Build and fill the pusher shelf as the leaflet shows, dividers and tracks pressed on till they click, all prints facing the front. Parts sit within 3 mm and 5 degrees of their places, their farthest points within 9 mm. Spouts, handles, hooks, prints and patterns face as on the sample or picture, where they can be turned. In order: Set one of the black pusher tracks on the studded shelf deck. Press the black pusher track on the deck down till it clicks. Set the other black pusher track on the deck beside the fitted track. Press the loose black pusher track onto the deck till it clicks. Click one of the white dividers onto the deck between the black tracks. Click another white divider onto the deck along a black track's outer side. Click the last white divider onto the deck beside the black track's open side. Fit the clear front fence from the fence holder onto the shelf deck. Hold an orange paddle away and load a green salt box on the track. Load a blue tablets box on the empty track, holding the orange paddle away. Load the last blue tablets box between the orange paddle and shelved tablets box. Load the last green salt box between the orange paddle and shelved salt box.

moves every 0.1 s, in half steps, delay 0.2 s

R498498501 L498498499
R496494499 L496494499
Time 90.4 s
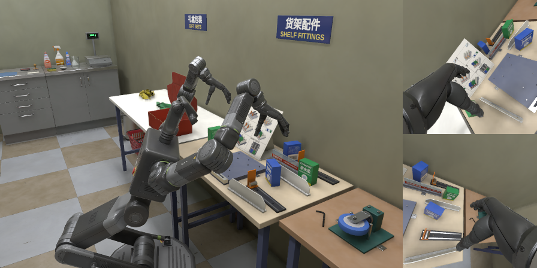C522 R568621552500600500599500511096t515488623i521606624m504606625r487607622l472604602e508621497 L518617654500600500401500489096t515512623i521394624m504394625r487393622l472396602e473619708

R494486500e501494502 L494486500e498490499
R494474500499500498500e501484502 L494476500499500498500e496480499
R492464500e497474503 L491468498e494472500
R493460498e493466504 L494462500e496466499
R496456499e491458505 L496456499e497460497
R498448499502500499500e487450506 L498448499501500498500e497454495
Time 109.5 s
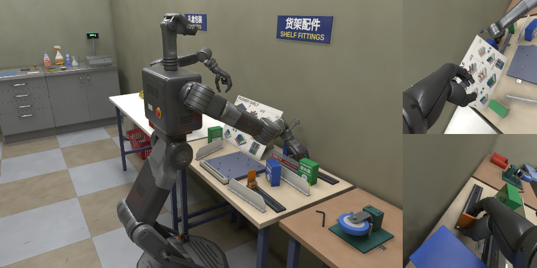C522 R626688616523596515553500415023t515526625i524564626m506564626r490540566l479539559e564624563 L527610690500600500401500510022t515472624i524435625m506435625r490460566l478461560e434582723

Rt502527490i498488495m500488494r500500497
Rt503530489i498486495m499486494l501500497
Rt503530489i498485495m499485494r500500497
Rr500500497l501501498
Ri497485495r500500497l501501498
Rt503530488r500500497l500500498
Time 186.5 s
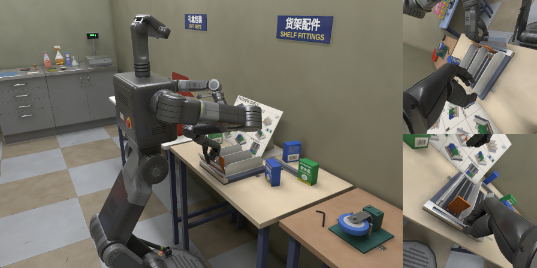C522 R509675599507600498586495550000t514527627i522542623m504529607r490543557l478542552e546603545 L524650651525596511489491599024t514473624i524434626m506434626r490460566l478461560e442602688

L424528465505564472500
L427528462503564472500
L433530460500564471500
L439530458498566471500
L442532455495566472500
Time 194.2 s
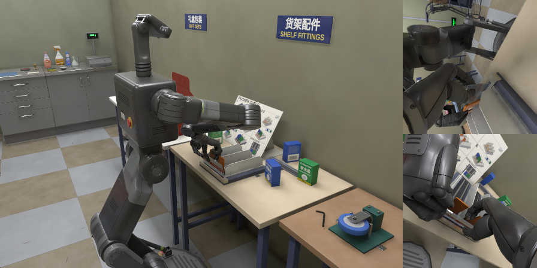C522 R509673599511599494587493549025t515527625i524566625m507567625r490540566l479539560e544603548 L498676617540572444587489549000t515461624i524448626m506447625r490458556l478459551e434620683

R504500501 L509496502492502515500
R502498499
Re501492504 L499498498499500502500
hold
hold
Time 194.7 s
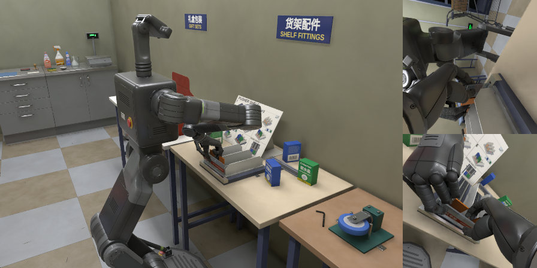C522 R511673600511599494587493549025t515527625i524566625m507567625r490540566l479539560e545602548 L501675618527572436588508547000t515461624i524448626m506447625r490458556l478459551e441621680

hold
hold
hold
L497496495
L495496495
hold
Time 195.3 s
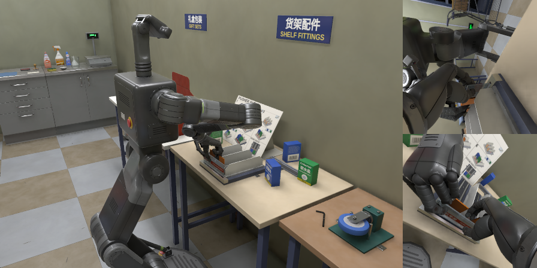C522 R510673600511599494587493549025t515527625i524566625m507567625r490540566l479539560e545602548 L500675618527572436588509547000t515461624i524448626m506447625r490458556l478459551e441621680

hold
hold
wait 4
Rt500504500i500497500m500498500 L499498498501502502500
R499500498t500506500i500495500m500496500
Ri500495500 L501500498
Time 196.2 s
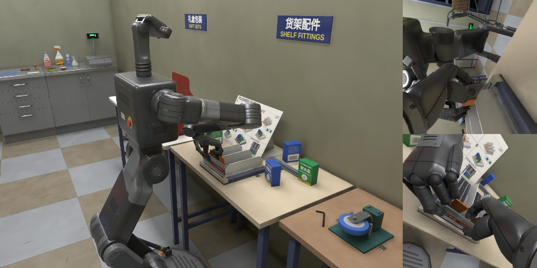C522 R510673600511599494587493549025t515527625i524566625m507567625r490540566l479539560e545602548 L500675618527572436588509547000t515461624i524448626m506447625r490458556l478459551e441621680

Rm500496501 L499502498
R499500498t501505498i500498499m500498499l500500499 L499504498
Rt500501500i500499500m500498500l500500499 L499506496
Rl501500500
Rl500500501 L499500496
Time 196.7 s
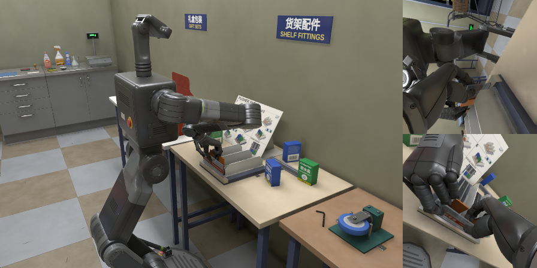C522 R510673600511599494587493549012t515534624i524560625m507562625r490540566l479539560e545602548 L500676618526572436588509546000t515461624i524448626m506447625r490458556l478459551e442621680

Rt500499500
R499498496
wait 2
R499500498t500503500i500497500m500497500
R499502498t500505500i500495500m500495500
Rt500505500i500495500m500495500
Rt500505500i500494500m500495500 Lt502483494m500509496r500499500
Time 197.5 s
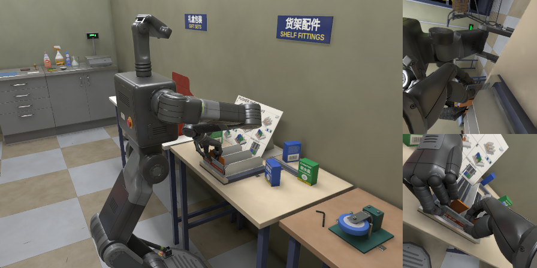C522 R511674600511599494587493549011t515534624i524560625m507560625r490540566l478539560e545602548 L500676618526572436588509546000t515461624i524448626m506447625r490458556l478459551e442622679

Rt500505500i500494500m500495500
Rt500501499i500499499m500499499
R499502496t501509497i498496498m499497498r500500499l501500498 L499502498
R499506496t502517493i498494496m499494496r500500497l501500497 L499504498t502487495i498508496m499507496
R499508496t502520492i498491496m499492496 L499504496t501495499i499503499m499502499
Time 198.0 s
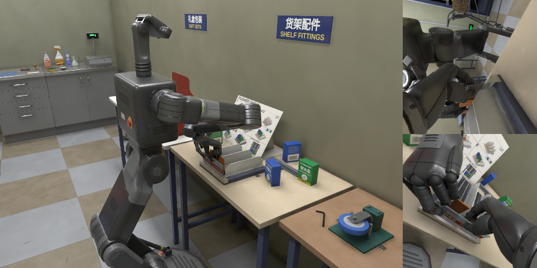C522 R511674600511599494587493549001t515537625i524553626m507554626r490540566l478539560e545602548 L500676618526572436588509546000t515462624i524448626m507447625r490457556l478459551e442622679

R499510496r500500497l501500497 L499502496t500501500i500499500m500499500
Ri497490496m499491496r500500497 Lt500501500i500499500
Ri497490496l501500498 Lt500501500i500498500m500498500
Rr500500497l500500498 Lt500502500i500498500m500498500
L498496501t500506500i500493500m500493500r500501501l500501501
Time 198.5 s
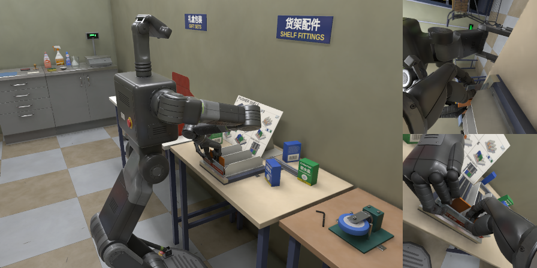C522 R510676600511599494587493549000t515540624i524554625m506554625r490540562l479539556e544603548 L500677618526572436588509546002t515464624i524447626m507446625r490457556l478459551e442622679

Rm500492496r500501497l500500498 L497490505i500493500r500500503l501503503
L494484510r500501504l500501504
L492476517r500503504l500501503
Rr499501498l500501499 L491468521t501500500m499499500r500502506l501500505
L490460523t500498500
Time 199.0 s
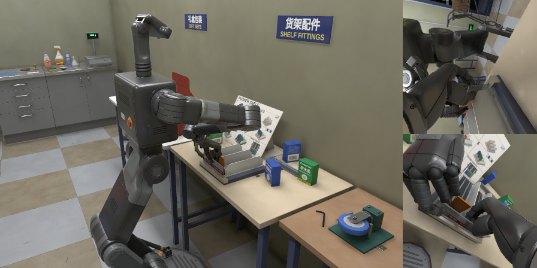C522 R510676600511599494587493549000t515540624i523553625m506554625r490540559l479539553e544603548 L500676618526572436588509546013t515468624i524440626m507440625r490458558l478461553e441621680

L488456524l501500504
Rr500501499l500501499 L489464520r500500502
L495476512l500500501
L497488503
hold
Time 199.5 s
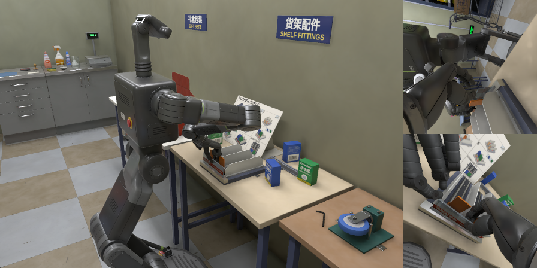C522 R510676600511599494587493549000t515540624i523553625m506554625r490542556l478540552e544603548 L497667625526572436588509546014t515468624i524439626m506438625r490460565l479461559e437617684

L499498498
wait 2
Rt501509497i499495498m500496498
Rt501500500i500499500m500499500
Rt500499500i500501500m500501500
Rt500499500i500502500m500502500
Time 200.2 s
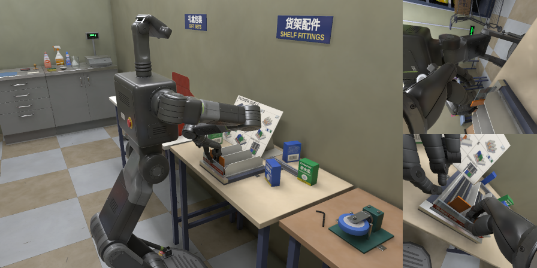C522 R510676600511599494587493549000t515540624i523553625m506554625r490542556l478541551e544603548 L497666626526572436588509546014t515468624i524439626m506438625r490460566l479461559e436616684

Rt500499500i500503500m500503500
Rt500498500i500503500m500503500
Rt500497500i500503500m500503500
Ri500503500m500503500r500499502l500500502
Rt501498500r500499504l500499503
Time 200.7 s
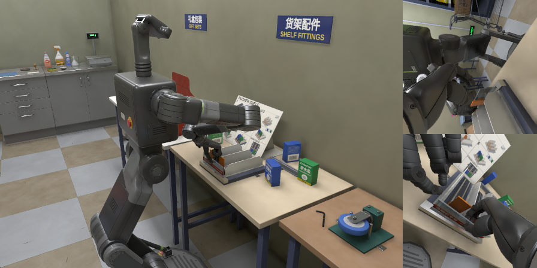C522 R510676600511599494587493549005t514537624i523557625m506557625r490542556l478541551e544604548 L497666626526572436588509546014t515468624i524439626m506438625r490460566l479461559e436616684

R499498498i500502500
Rt501499500r500499506l501499505
Rt500499500r500499506l501499504
R499494498r500500506l501499504
R501484498
